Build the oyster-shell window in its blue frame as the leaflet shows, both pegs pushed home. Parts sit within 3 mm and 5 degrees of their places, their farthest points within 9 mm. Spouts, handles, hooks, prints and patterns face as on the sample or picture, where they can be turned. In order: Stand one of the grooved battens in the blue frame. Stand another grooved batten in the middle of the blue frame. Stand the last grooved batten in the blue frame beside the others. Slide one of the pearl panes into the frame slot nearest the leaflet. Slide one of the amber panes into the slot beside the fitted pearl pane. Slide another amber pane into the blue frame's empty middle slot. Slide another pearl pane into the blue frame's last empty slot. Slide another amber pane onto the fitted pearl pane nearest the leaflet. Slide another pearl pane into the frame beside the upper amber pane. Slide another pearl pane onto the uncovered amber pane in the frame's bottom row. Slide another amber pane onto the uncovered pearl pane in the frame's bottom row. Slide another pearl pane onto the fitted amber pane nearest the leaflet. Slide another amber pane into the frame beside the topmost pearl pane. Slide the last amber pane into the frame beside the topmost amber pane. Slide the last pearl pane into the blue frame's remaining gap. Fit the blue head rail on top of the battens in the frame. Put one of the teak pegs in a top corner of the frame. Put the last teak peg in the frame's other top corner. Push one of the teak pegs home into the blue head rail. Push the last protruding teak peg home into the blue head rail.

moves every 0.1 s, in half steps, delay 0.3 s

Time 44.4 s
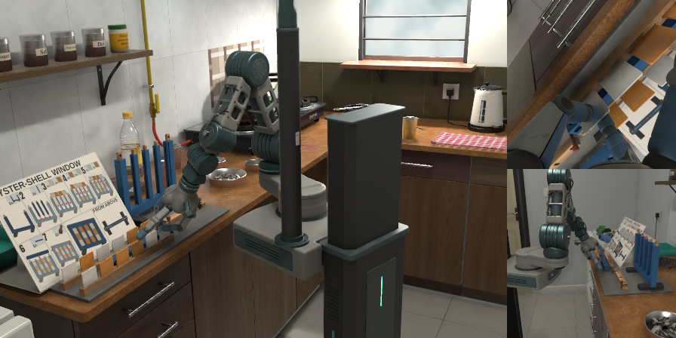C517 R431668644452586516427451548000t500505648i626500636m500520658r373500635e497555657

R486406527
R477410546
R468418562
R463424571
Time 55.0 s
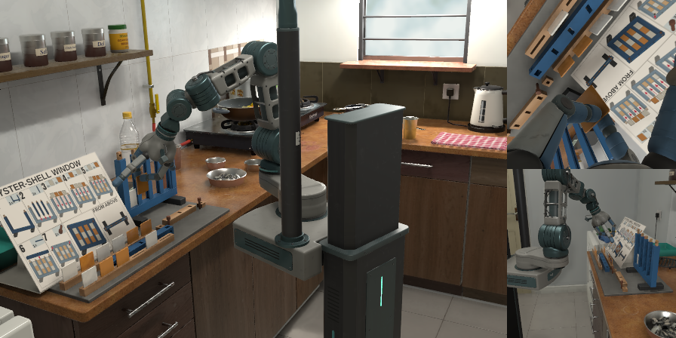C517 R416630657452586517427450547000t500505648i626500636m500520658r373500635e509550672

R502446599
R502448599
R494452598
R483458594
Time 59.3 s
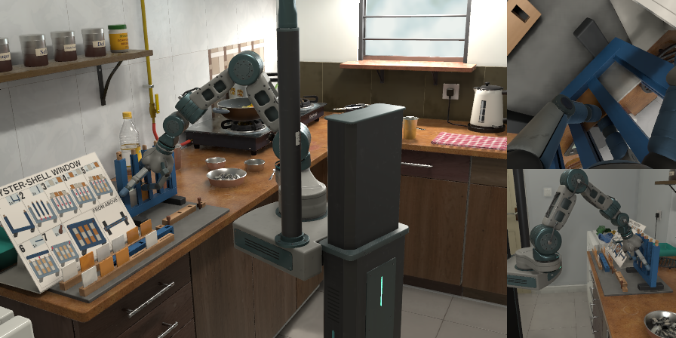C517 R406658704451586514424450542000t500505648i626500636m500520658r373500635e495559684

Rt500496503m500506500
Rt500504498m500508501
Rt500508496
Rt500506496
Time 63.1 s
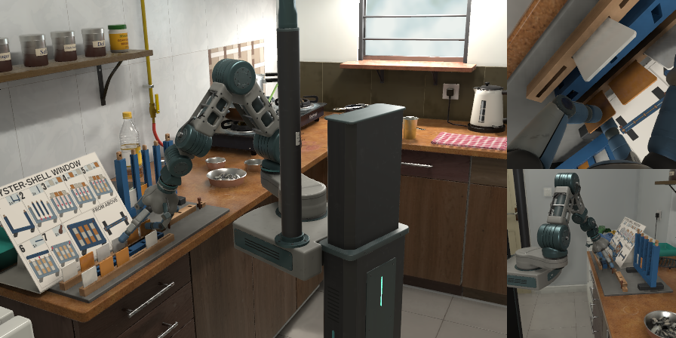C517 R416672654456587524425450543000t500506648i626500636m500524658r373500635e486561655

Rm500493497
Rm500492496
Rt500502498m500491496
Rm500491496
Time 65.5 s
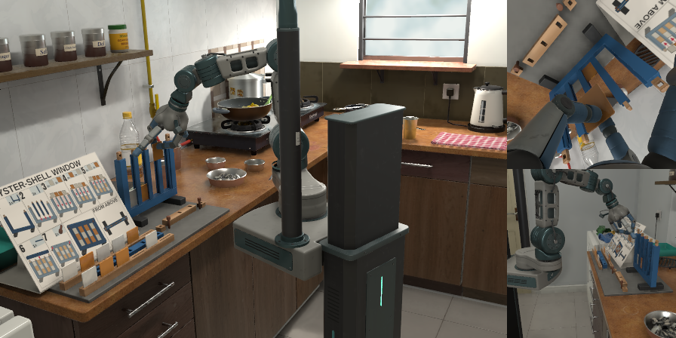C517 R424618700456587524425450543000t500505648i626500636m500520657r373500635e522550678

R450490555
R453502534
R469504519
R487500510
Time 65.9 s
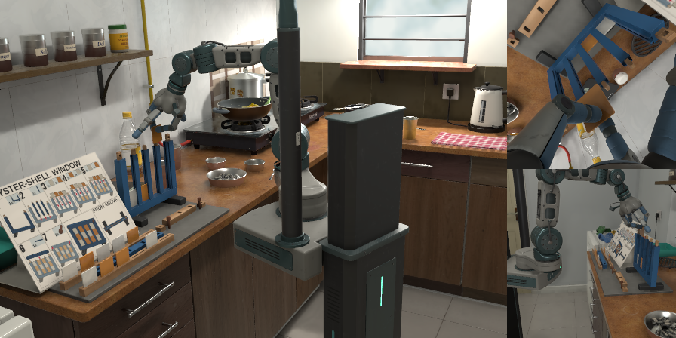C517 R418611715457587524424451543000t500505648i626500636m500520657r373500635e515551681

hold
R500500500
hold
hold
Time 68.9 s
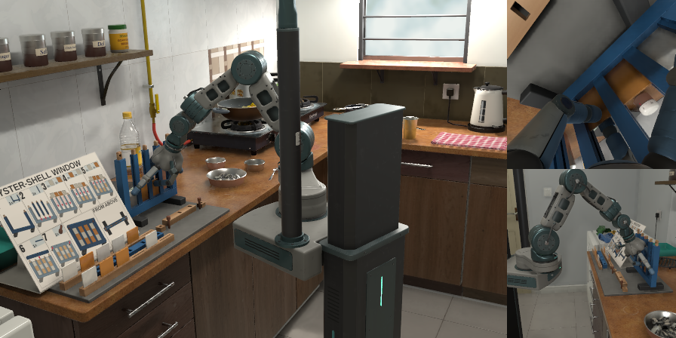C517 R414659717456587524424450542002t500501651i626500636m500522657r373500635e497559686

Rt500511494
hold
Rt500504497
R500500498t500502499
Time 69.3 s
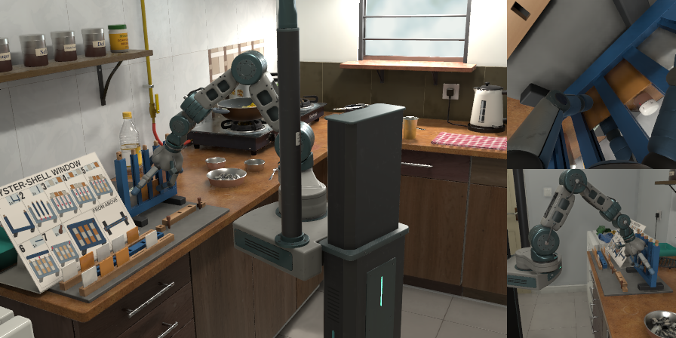C517 R414659717456587524424450542017t500494655i626500636m500530657r373500635e497559686

hold
hold
hold
R500486502
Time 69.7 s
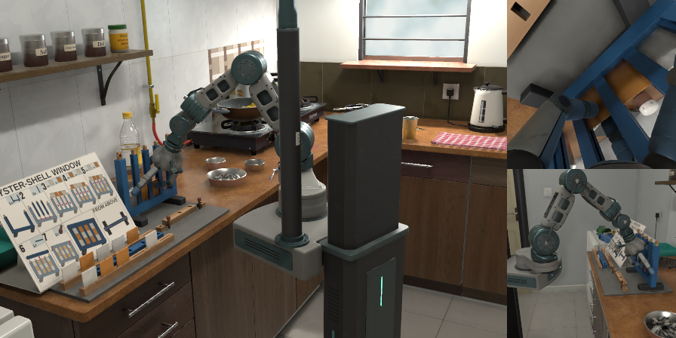C517 R414659717456587524424450542014t500500652i626500636m500533657r373500635e497559686

R502472500
R511456494
R526450486
R556462468
R579482448
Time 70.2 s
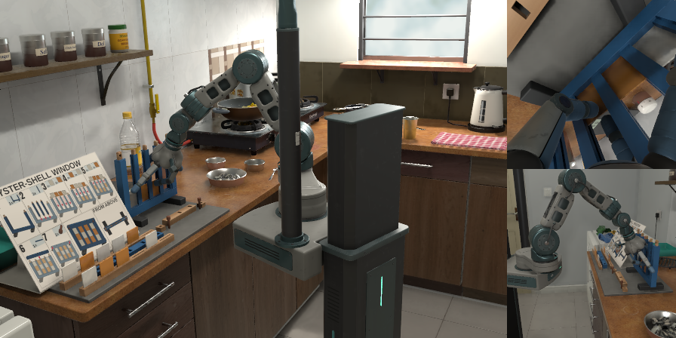C517 R414655717456587524424450542014t500500652i626500636m500533657r373500635e501557685

R573496427
R550506409
R519514395
R498518389
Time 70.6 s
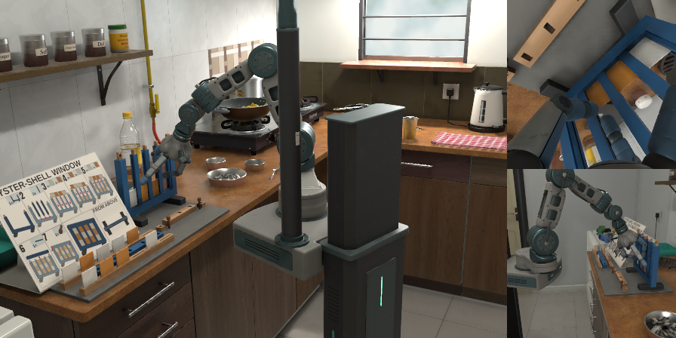C517 R427649709456586524425450542014t500500652i626500636m500533657r373500635e515552681

R487520387
R487520387
R490518388
R490518388e458512454
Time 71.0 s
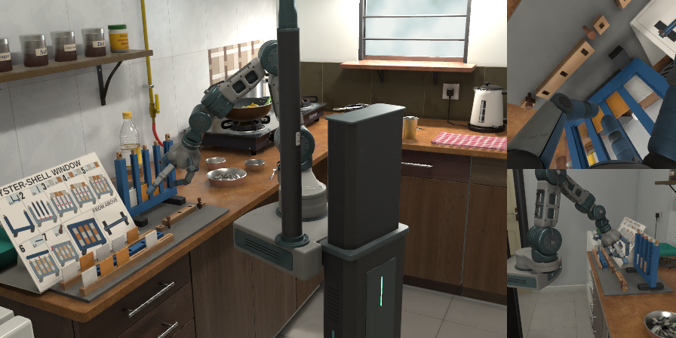C517 R430651687456587524425450542014t500500652i626500636m500533657r373500635e513551675

R488518389500500500500
R490520388
R487520387500500500500
R488520390
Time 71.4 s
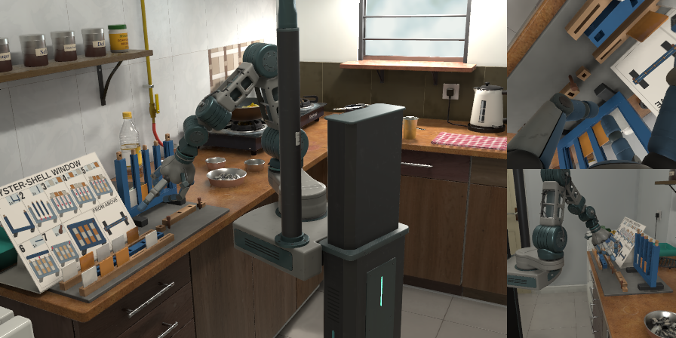C517 R428655663456587525425450543014t500500652i626500636m500533657r373500635e504553666

R490528402
R493538422
R495548458
R498550486
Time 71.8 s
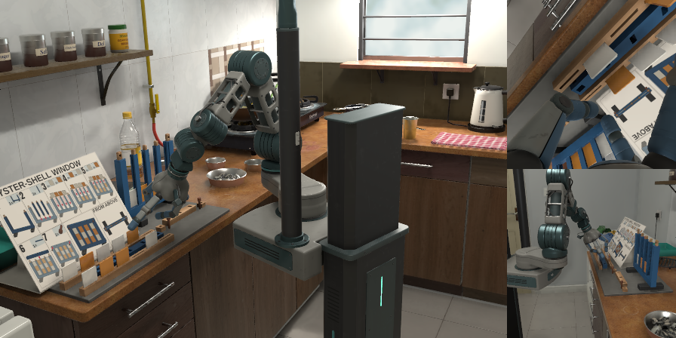C517 R426660639457587525425450543014t500500652i626500636m500533657r373500635e494557652

R496540503
R495524505
R497512505
hold
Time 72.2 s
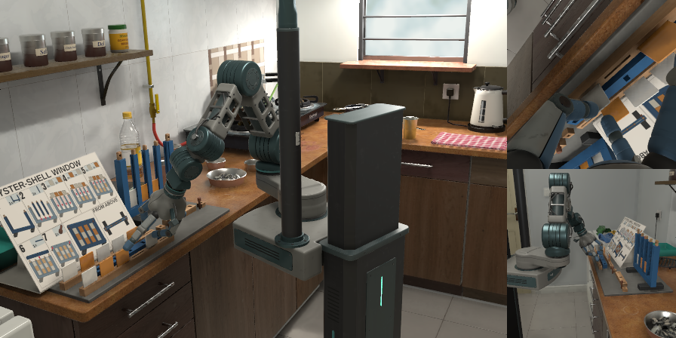C517 R425670631457586525425450543014t500500652i626500636m500533657r373500635e489562644

hold
R500498500
hold
Rt500506496m500495501
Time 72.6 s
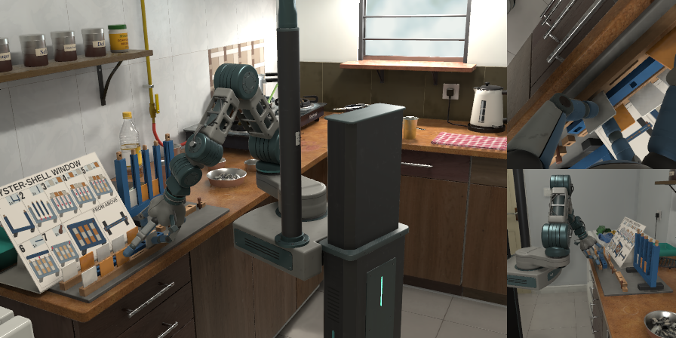C517 R424672632457587525425450543014t500500652i626500636m500533657r373500635e488562644

hold
Rm500495501
Rm500493500
Rm500492499
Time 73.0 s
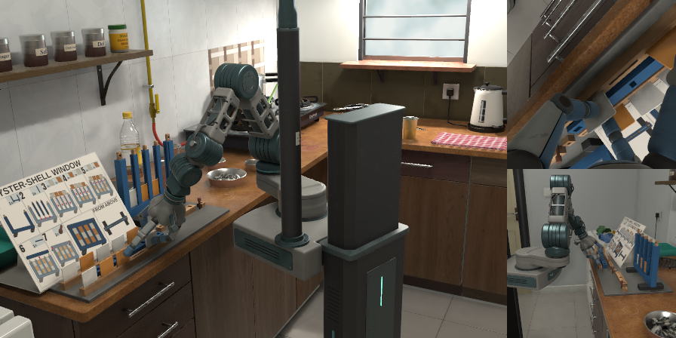C517 R424672632457587525425450543009t500503650i626500636m500531658r373500635e488562644

Rm500493499
hold
Rt500500499m500494498
Rm500492497
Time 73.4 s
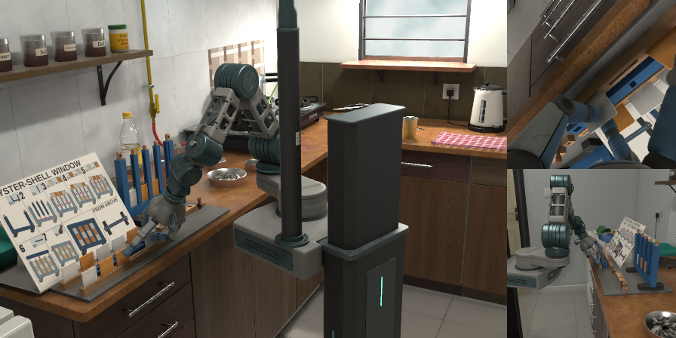C517 R424672632457587525425450543000t500506648i626500636m500523658r373500635e488562644

Rt500501498m500491497
Rt500502498m500491497
Rt500503498m500491497
Rt500504498
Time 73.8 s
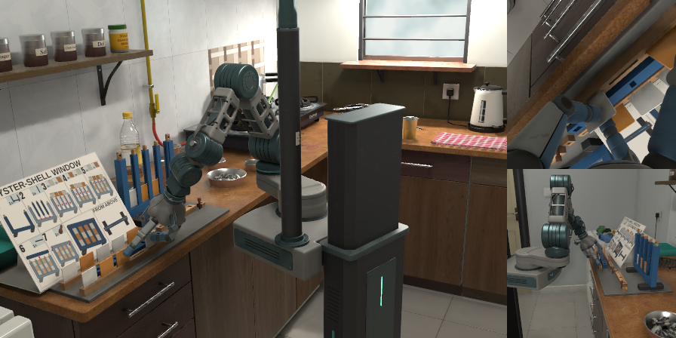C517 R424672632457587525425450543000t500505648i626500636m500520658r373500635e488562644

R500496500
R500486500
R500468500
R500446500
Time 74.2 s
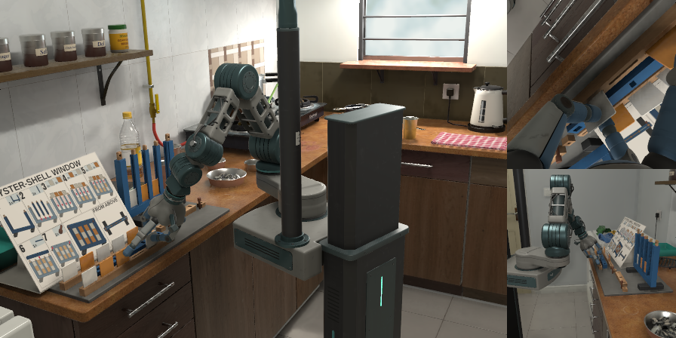C517 R424672632457587525425450543000t500505648i626500636m500520658r373500635e488562644

R501428506
R502416524
R504416548
R508430576
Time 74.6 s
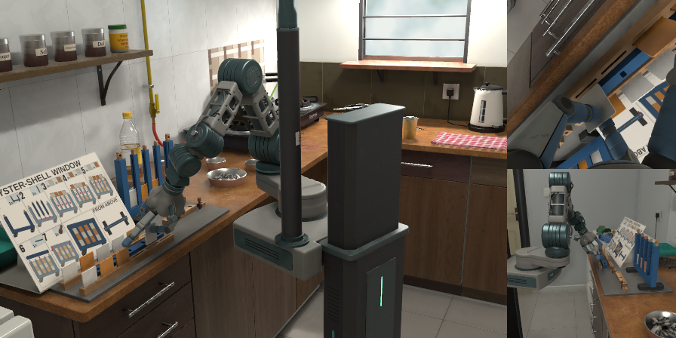C517 R424661632456587524425450543000t500505648i626500636m500520658r373500635e492558649

R509446594
R509452602
R509452602
R510452600
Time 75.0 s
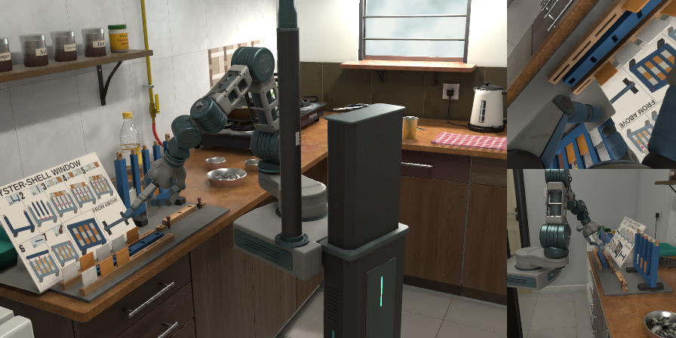C517 R425646647456587524425450543000t500505648i626500636m500520658r373500635e503552663

R510452600
R510454600
R508454600
R508452600
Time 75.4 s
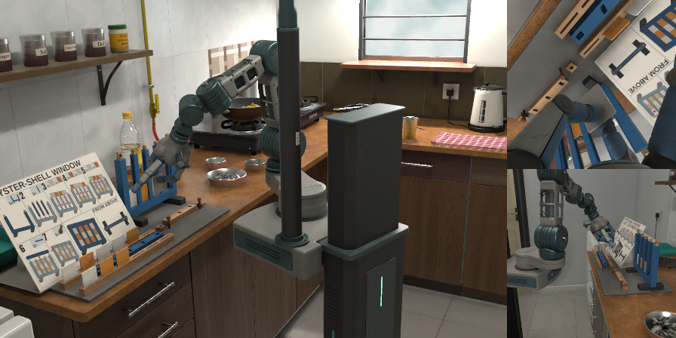C517 R427636668456587524424450543000t500505648i626500636m500520658r373500635e516550674

R510452600
R510452600
R511452602
R511452602
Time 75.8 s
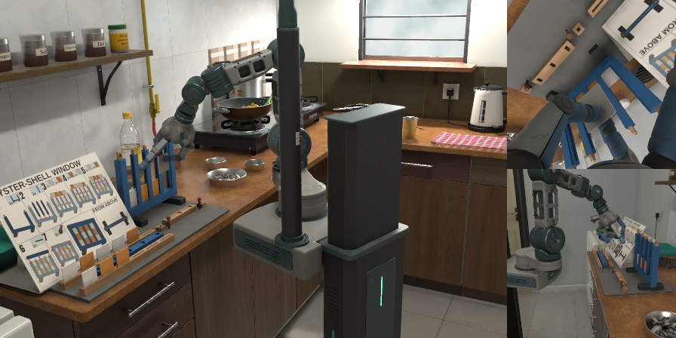C517 R429626689457587524424450543000t500505648i626500636m500520658r373500635e526550678

R506454600
R498456598
R485466592
R462482577
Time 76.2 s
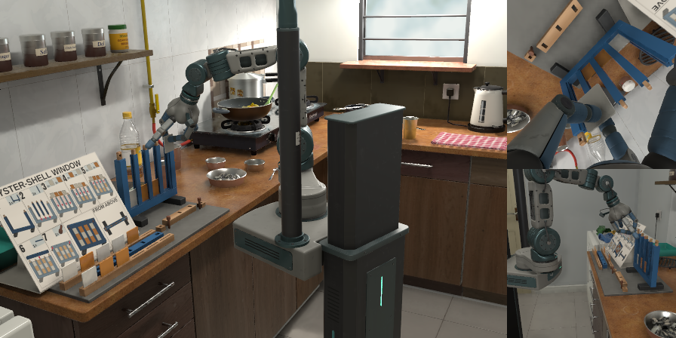C517 R431615711457587524424450543000t500505648i626500636m500520658r373500635e529550679

R449496559
R453504534
R468504517
R487502508502502502500
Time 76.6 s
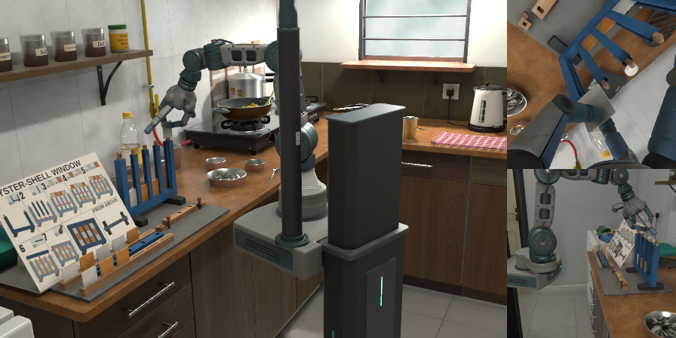C517 R425611728457587524424451543000t500505648i626500636m500520658r373500635e519551684

hold
hold
hold
hold
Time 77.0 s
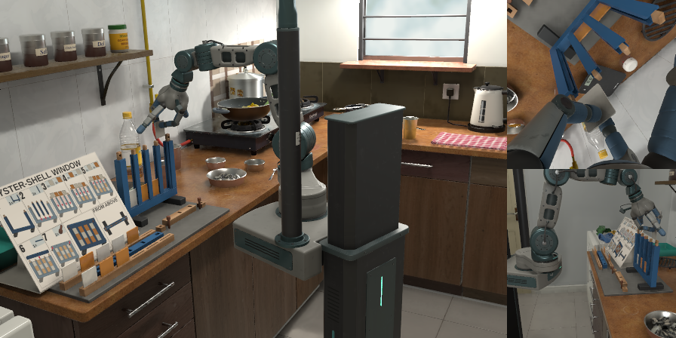C517 R421612730457587525425450543000t500505648i626500636m500520658r373500635e515552685

R502508500
R504520499
R502528500
R500534498
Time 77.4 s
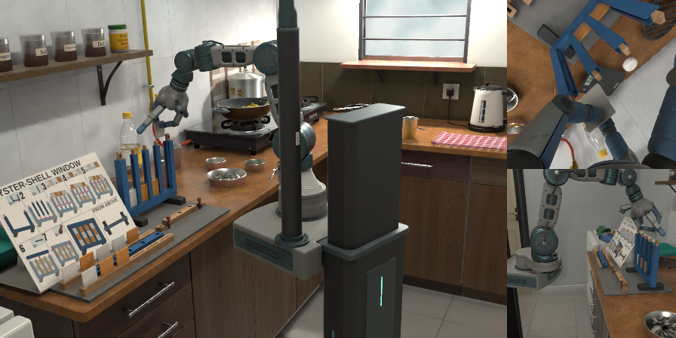C517 R421612730457587525425450543000t500505648i626500636m500520658r373500635e515551685

R500540500
R500548500
R500554500500498500500
R500560500e494514513
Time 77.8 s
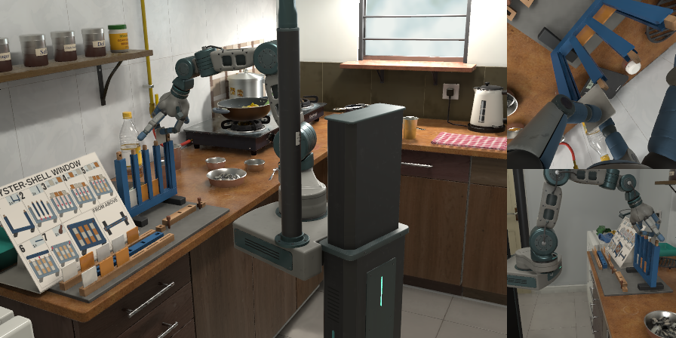C517 R421619730457587525425450543000t500505648i626500636m500520658r373500635e515552685

R502572500e488514514
R502584502
R500594500
R500594498
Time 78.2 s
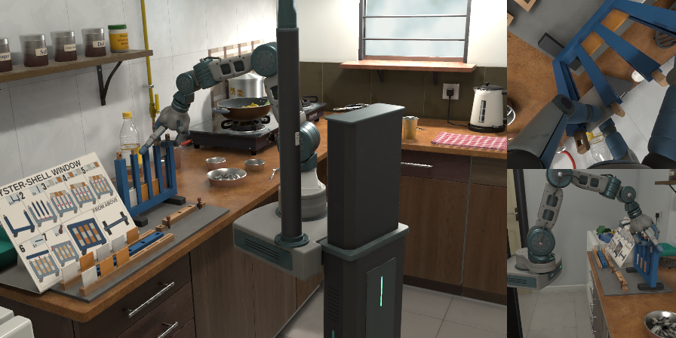C517 R421633730457587525424450542000t500505648i626500636m500520658r373500635e512554687

R502582498
R502568500
R500548500
R500528502
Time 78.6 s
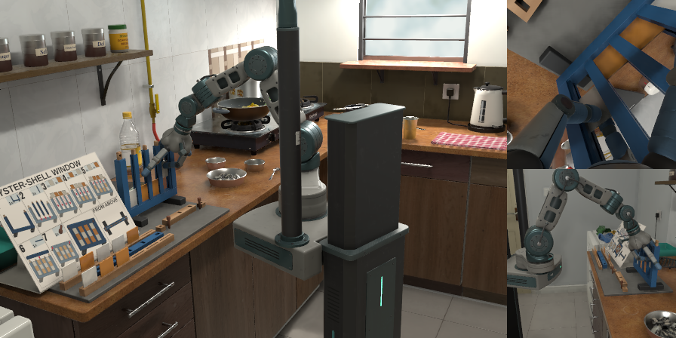C517 R421652730457587525424450542000t500505648i626500636m500520658r373500635e506557690

R502512500
R502504500
hold
hold
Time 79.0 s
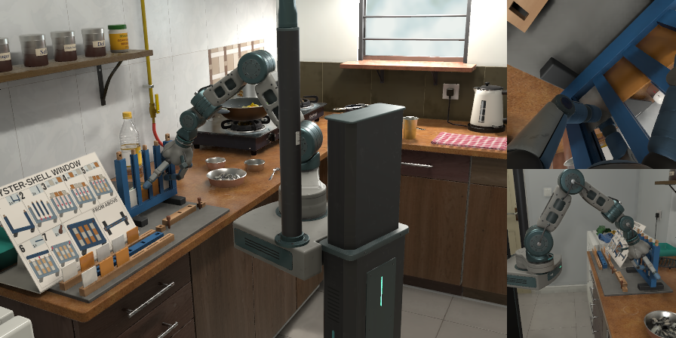C517 R421659730457587525424450542000t500505648i626500636m500520658r373500635e503559692

Rt500490507m500506499
Rt500484510
Rt500480511
Rt500494503m500506500
Rt500506496m500508500
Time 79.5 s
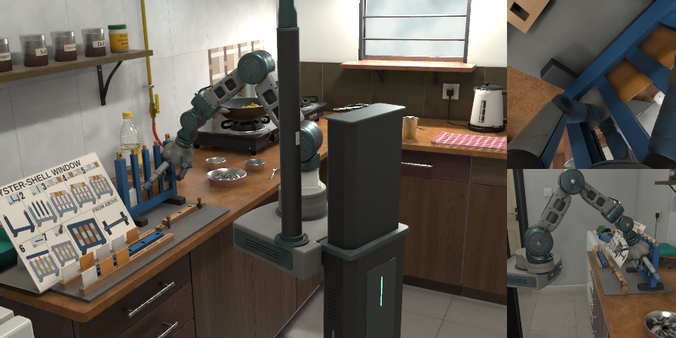C517 R421659730457587525424450542007t500497654i626500636m500523658r373500635e503559692

Rt500511494
Rt500509495
hold
hold
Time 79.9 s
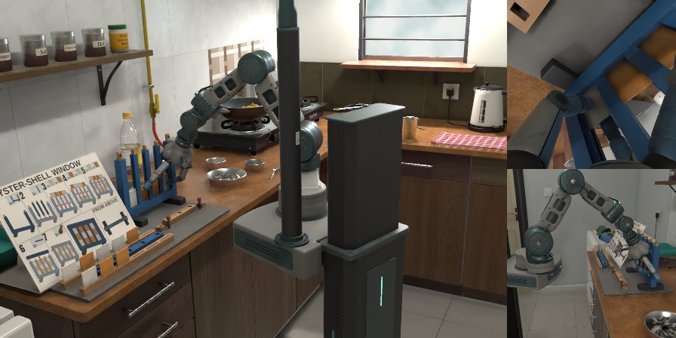C517 R421659730457587525424450542016t500495654i626500636m500531657r373500635e503559692

R500488500
R502474498
R509456494
R522448486
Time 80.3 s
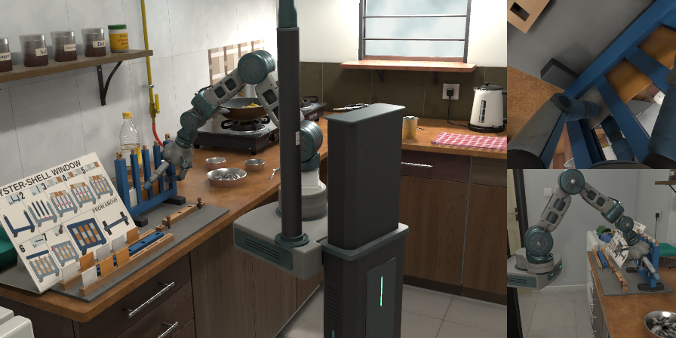C517 R421658730457587525424450542014t500500652i626500636m500532657r373500635e503559691

R552460471
R575482451
R567496430
R540504412
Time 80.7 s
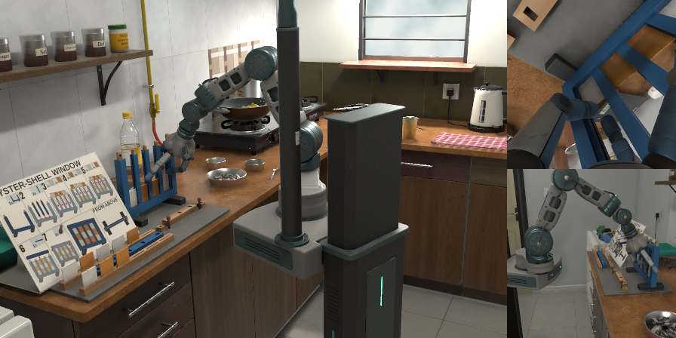C517 R427649727456586525424450542013t500500652i626500636m500532657r373500635e512555688

R500512401
R472516395
R460518395
R461516397
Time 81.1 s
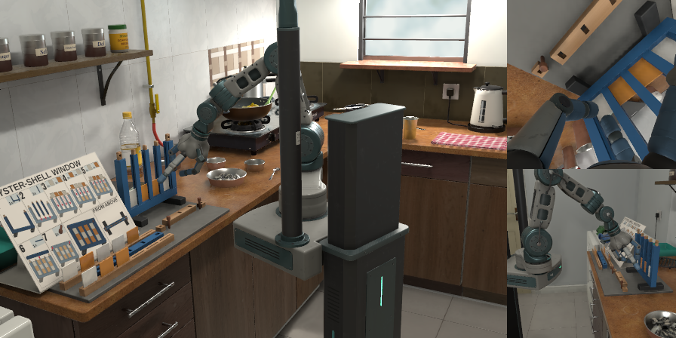C517 R436650710456586525425449542013t500500652i626500636m500532657r373500635e521551681

R461516397
R461516397498500500500e450512466
R461516397e449516462
R463516399
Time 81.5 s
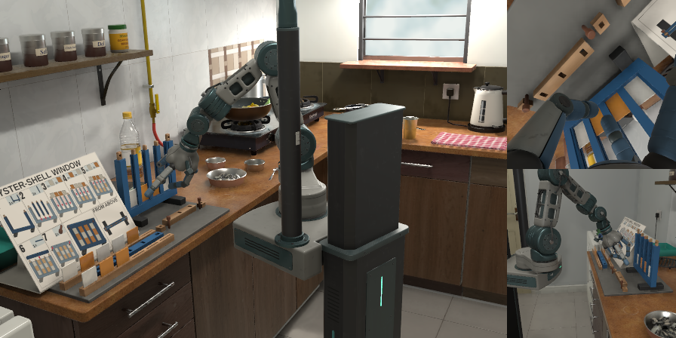C517 R428653688457587525425450542013t500500652i626500636m500532657r373500635e511552675

R459516397
R460516395
R462516395
R463518399
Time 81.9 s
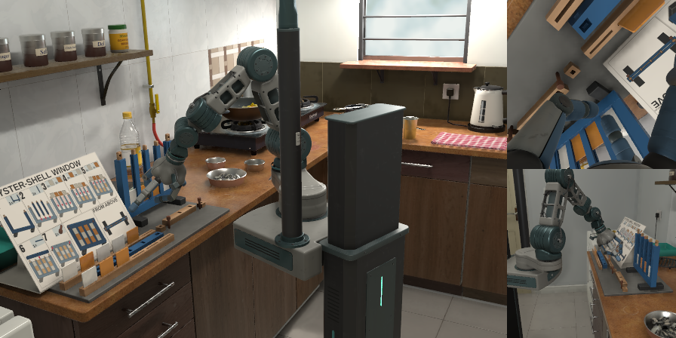C517 R419657666457587525425450543013t500500652i626500636m500532657r373500635e499555666

R468528414
R475538433
R486546466
R494548489
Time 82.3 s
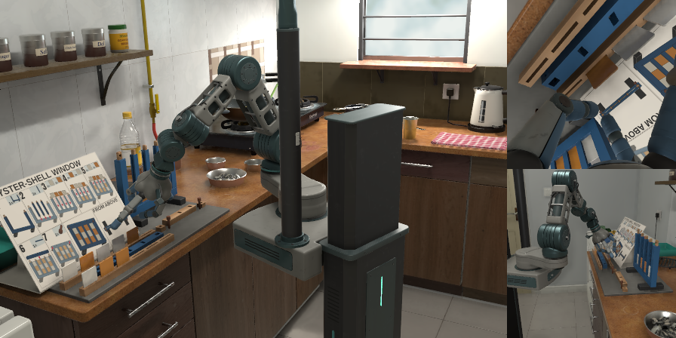C517 R412661644457587525425450543013t500500652i626500636m500532657r373500635e487560654

R498538502
R495524505
hold
hold
